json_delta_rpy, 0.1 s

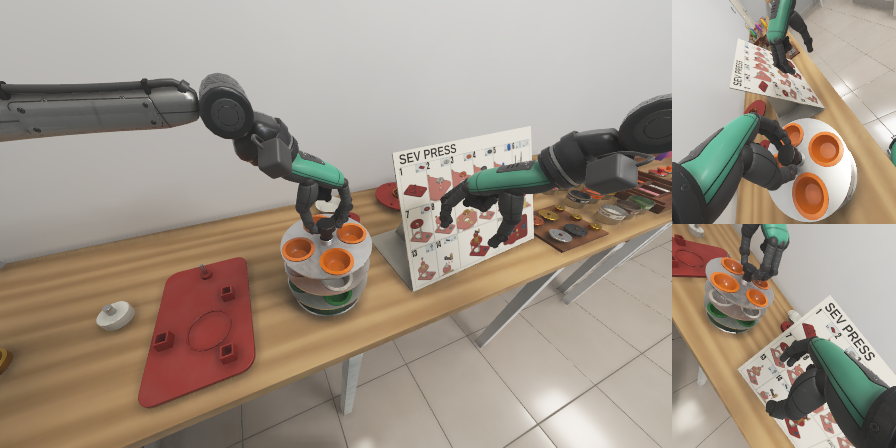R 446 -236 177, 0 0 -100, 70 72 0, 64, tips 15 8 125, 23 86 125, 6 86 126, -10 40 66, -22 39 59. L 452 19 186, 0 0 -100, -48 88 0, 29, tips 15 -25 124, 24 -69 125, 6 -68 125, -10 -41 57, -22 -41 52. Base. Head 0 32. Camera 149 0 437, 77 0 -64, 0 -100 0

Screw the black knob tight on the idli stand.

{"left": {"position": {"x": 0.4, "y": 0.0, "z": -0.1}, "rotation": {"roll": 0.1, "pitch": -0.2, "yaw": -10.6}, "grip": 0.14, "thumb": {"thumb_x": 0.0, "thumb_y": -3.2, "thumb_z": -1.0}, "index": {"index_x": -0.4, "index_y": 1.4, "index_z": -0.1}, "middle": {"middle_x": -0.1, "middle_y": 1.4, "middle_z": -0.5}, "ring": {"ring_x": 0.0, "ring_y": -1.0, "ring_z": -0.5}}}
